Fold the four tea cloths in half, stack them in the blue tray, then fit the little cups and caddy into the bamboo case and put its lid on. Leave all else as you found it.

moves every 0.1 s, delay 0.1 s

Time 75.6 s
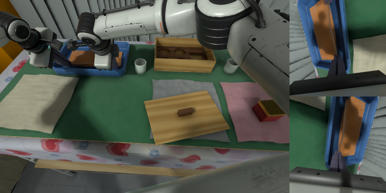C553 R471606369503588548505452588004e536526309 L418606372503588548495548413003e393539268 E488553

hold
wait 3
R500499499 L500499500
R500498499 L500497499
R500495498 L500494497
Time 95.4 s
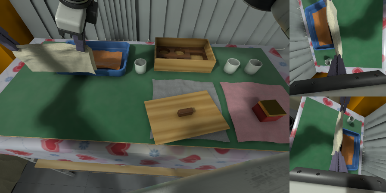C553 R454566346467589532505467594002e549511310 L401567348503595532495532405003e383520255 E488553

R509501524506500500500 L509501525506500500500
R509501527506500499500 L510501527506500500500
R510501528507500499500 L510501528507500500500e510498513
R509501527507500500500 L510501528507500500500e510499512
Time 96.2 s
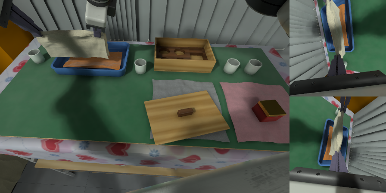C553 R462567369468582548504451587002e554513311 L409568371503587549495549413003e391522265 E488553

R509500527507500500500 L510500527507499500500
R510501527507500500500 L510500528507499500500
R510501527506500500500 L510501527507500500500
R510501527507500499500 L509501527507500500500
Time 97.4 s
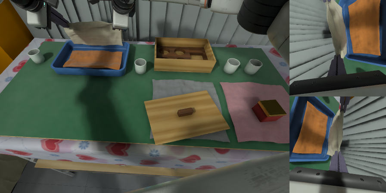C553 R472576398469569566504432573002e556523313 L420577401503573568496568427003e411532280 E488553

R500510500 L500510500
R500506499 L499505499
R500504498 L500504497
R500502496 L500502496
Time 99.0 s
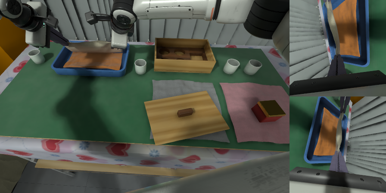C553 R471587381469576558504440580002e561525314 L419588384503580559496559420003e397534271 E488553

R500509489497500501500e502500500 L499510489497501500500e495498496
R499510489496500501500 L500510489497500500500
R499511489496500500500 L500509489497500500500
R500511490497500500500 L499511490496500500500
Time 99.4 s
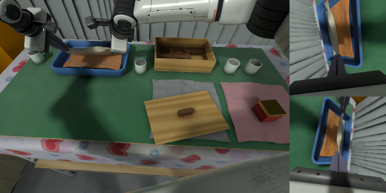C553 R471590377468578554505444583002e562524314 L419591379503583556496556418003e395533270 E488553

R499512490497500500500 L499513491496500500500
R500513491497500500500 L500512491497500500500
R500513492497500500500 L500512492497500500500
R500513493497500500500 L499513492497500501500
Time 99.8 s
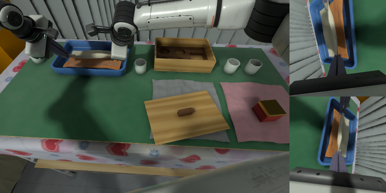C553 R471596373468580551505448585002e562526314 L418597375503585552496552415003e394535269 E488553

R499512494497500500500 L500513494497500501500
R499511495498500500500 L500511495498500500500
R500509496498500500500 L500509496
R500508496 L499507497499500500500
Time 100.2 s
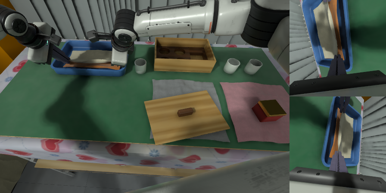C553 R471601370468582548505451587002e562529314 L418602373502587549495549413003e394536269 E488553

R500505498499500500500 L499505498498500500500
R500503499 L500503498
hold
hold
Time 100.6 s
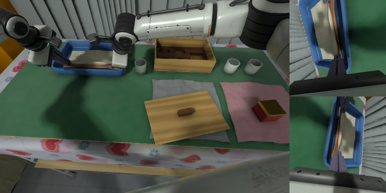C553 R471603369468583547505452588002e562530314 L418604372502588548495548412003e394537268 E488553

hold
R500500500500500500516 L500500500500500500515
hold
hold
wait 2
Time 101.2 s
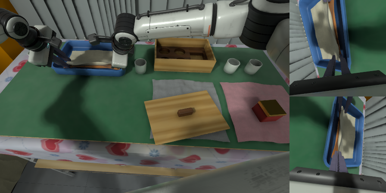C553 R471603369468582547505452588006e562530314 L418604372502588548495548412018e394537268 E488553

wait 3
R500499499
R501497498 L500498500
R502494497 L500496498
R504491495 L500493496
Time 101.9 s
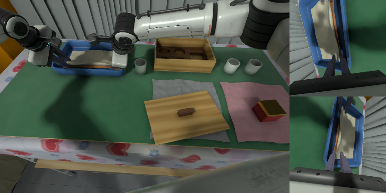C553 R471602369468582547505452588018e562530314 L418604372502588548495548412018e394537268 E488553

R505488493e509489499 L499491495
R506484491e509487499 L500488494
R508480488e513485498 L500485492
R511478486 L499482490
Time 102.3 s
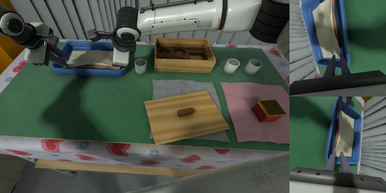C553 R473597366468582547505452587018e565526314 L418600370502588548495548412018e392535267 E488553

R515479482498499499503 L500481489
R521485478496499497500 L503479489
R526493476494498496505 L506483489498500500503
R528498475493497495500 L508490492495500500500
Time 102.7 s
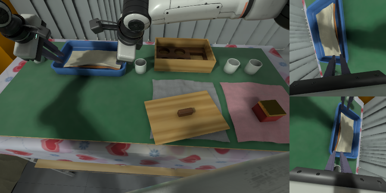C553 R480588358469584545503454589018e573520313 L418591365502588548495548412018e388532263 E488553

R530501475493497494508 L510496495492500500504
R530502475493498494500e519492494 L512499496491500501500
R530502475493498494511 L514500497491500501507
R530502475493497494500 L515501497492500501500
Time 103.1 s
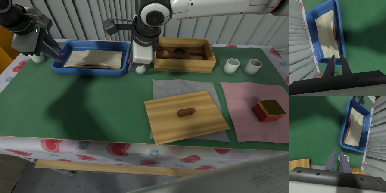C553 R493588347475590535496463593018e583517310 L422589362502592539495539408022e392529267 E488553

R530502475493498494503 L515501497492500500500
R530502475493498494500 L515501497491500500500
R530501475493497494503 L515502497491500501504
R530501475493497495500e518497491 L515502497491500501500e524494514
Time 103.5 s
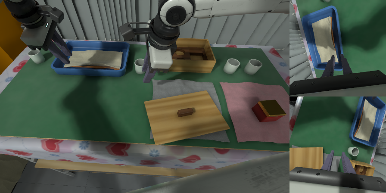C553 R506589336482595525490473596032e592516307 L429589361501596526495526404025e400528274 E488553

R530501475493498495503e518496490 L514501497491500501500
R530501475493498494500 L514501497492500501500
R529501475493498494503 L514503498492500500504
R530501475493498494500 L513504498491500500500
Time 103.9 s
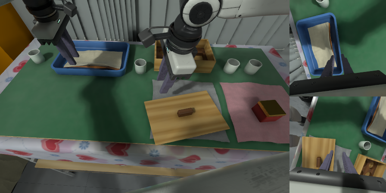C553 R519589324488598515484484597038e601515302 L436590359500599513495513401029e411526280 E488553

R530501475492497494503 L512506498492500501500
R530503475492497494500 L511510498494500501500
R525510478494498495500 L508515498
R518519485496499496500 L504520499499500500500
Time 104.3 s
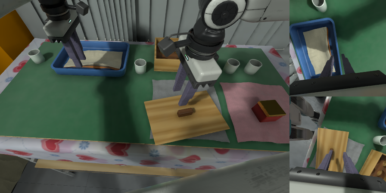C553 R532590313496600504480496598044e609517298 L441593358500600501495501400033e423528285 E488553

R510525492e503507499 L501521500
R504525497 L500518501
R501521499 L500514501
R500517500 L500511500
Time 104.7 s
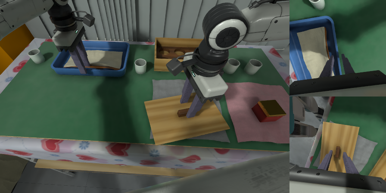C553 R538600309500600500479500598044e611520297 L442601358500600500495500400033e424532285 E488553

R499513500 L500509500
R499508500 L500506500
R500504500 L500503500
hold
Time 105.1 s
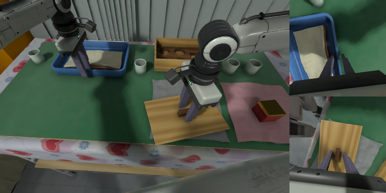C553 R538606309500600500479500598044e611523298 L442605358500600500495500400033e424534285 E488553

hold
hold
R500500500500500500495 L500500500500500500495
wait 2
L500500500500500500495
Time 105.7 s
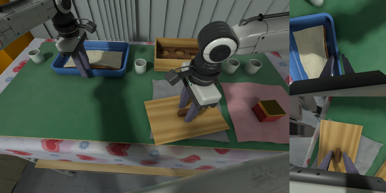C553 R538606309500600500479500598044e611523298 L442605358500600500495500400029e424534285 E488553

R500500500500500500495
L500500500500500500495
R500500500500500500495
L500500500500500500495
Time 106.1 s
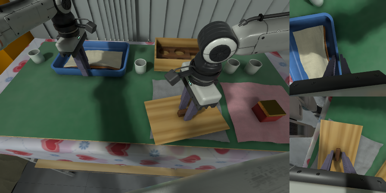C553 R538606309500600500479500598034e611523298 L442605358500600500495500400019e424534285 E488553

R500500500500500500495
L500500500500500500496
R500500500500500500495
L500500500500500500497
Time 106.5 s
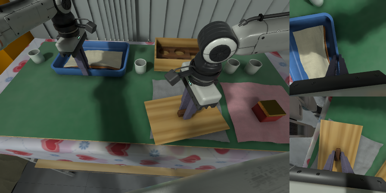C553 R538606309500600500479500598024e611523298 L442605358500600500495500400010e424534285 E488553

R500500500500500500495
L500500500500500500497
hold
hold
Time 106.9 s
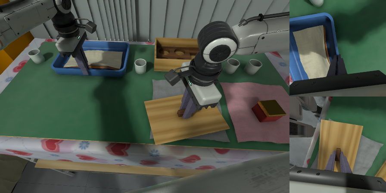C553 R538606309500600500479500598018e611523298 L442605358500600500495500400005e424534285 E488553

R500500501500500500495 L500500500500500500505
hold
hold
hold
hold
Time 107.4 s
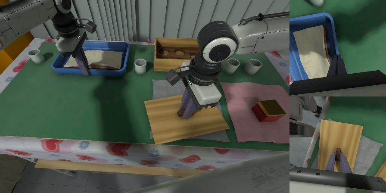C553 R538606309500600500479500598018e611523298 L442605358500600500495500400005e424534285 E488553

hold
R500499500 L500498500
R500498500 L500497499
R500497500 L500497497
R500495500 L500497494
R500493500 L499498490
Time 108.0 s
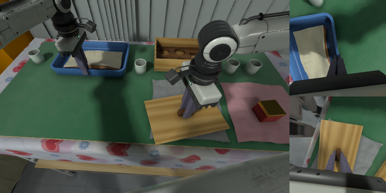C553 R538606309500600500479500598018e611523297 L442605357499600500495499400005e423534285 E488553

R500491499 L499498487
R500489499 L499498484500499500500
R499489500 L499499483e479496492
R498488500 L499499483e480496491
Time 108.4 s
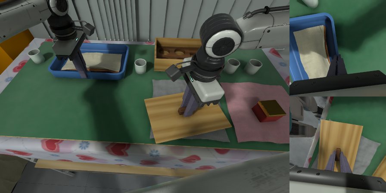C553 R538602309500600500479500598018e611522297 L442604352499600500495500400005e415534282 E488553

R496488500e500496500 L498499483500499499500e481497490
R491489500500501500500e492493504 L499500483
R487491499e488492507 L499500483
R484494499500502500500e485493509 L499499484501499500500
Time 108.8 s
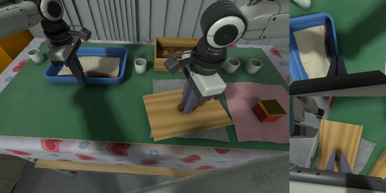C553 R536597309500600500479500598018e609519298 L441604344500600499497499400005e407532278 E488553

R483497499500503500500 L499499485
R482498499 L499499487
R482500499500502500500 L499500489
R482500499500502501500 L500501492
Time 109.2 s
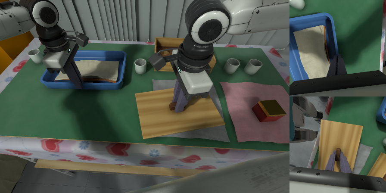C553 R528596309500600500482500598018e602517302 L441604338500600500498500400005e401531274 E488553

R482499499500502501500 L500501495
R483499499500502500500 L500501497
R483499499500502500500 L500502499500499500525
R482499499500502500500
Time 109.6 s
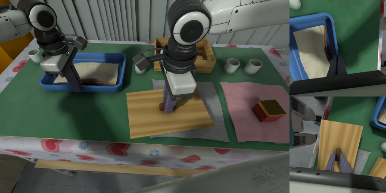C553 R520596308500600500486500599018e595516306 L441605335500600500497500400005e399532273 E488553

R482500500500502500500 L500501500500500500500
R482500500500502500500e483495505
R482499500501502501500
R482498499501503501500
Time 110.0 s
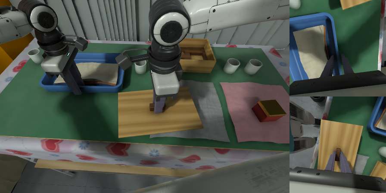C553 R513596308500600499489501599018e586515309 L441605335500600500498500400030e399532273 E488553

R483499499 L500499500
R483500499500502500500 L500497500
R482499499500502500500 L500495500
R482499499500502500500 L500491500
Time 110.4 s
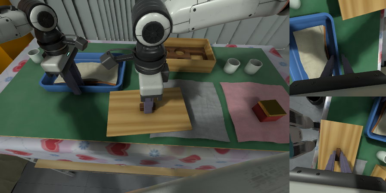C553 R505596308500600500492500600018e579515311 L441605335500600500498500400030e399532273 E488553

R483499500500502500500 L500487500
R483499500500502500500 L500483500
R482499499500502501500 L500482499
R482499499500503501500 L498481499
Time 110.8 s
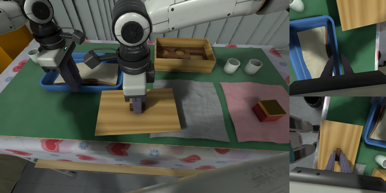C553 R497596308500600500496500600018e571515312 L441599335500600500498500400030e399529273 E488553

R482499499 L497481499500500500506
R482500499500502500500e481498500 L495482498
R482500500500502500500e481496499 L492483497500501500514
R482499500500502500500e482499499 L489486496500502500500
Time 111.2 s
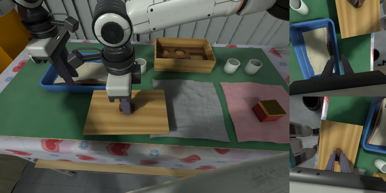C553 R489596307500600499499501600018e563515312 L439591334500600500498500400030e398526272 E488553

R483499499500502500500 L487488495500502500509
R483499499501502501500 L488490496
R482500499501502501500 L491493496499501500500
R484503499500502500500 L494496497
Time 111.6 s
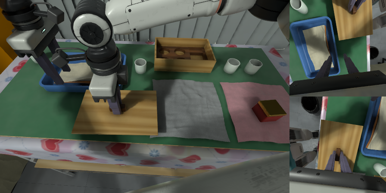C553 R481596307500600500502500600018e555515312 L434585333500600500496500400049e395524269 E488553

R486506500500502500500 L496498499
R491509500 L498499500
R495511500
R498511500
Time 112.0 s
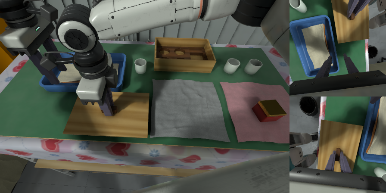C553 R475599307500600500505500600018e549518311 L432584332500600499495499400049e394523268 E488553

R500510500
R500508500
R500507500
R500505500
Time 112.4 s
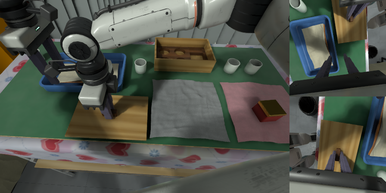C553 R475604307500600500505500600018e548520312 L432584332500600499495499400049e394523268 E488553

R500504500
hold
R500501500
hold
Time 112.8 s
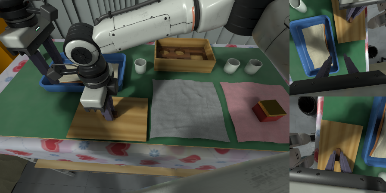C553 R475606307500600500505500600018e548522312 L432584332500600499495499400049e394523268 E488553

hold
hold
R500499499500501500490
R500501499500501500522e498496499
Re498496499
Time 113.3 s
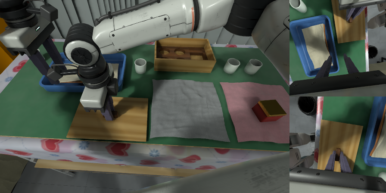C553 R475606307500600500506500600018e548522312 L432584332500600499495499400049e394523268 E488553

hold
hold
hold
hold
R501499500
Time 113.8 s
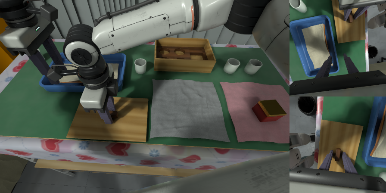C553 R474606307500600500506500600040e547521312 L432584332500600499495499400049e394523268 E488553

R501497501
R500494501500500500503
R500488500
R500482500500500500505
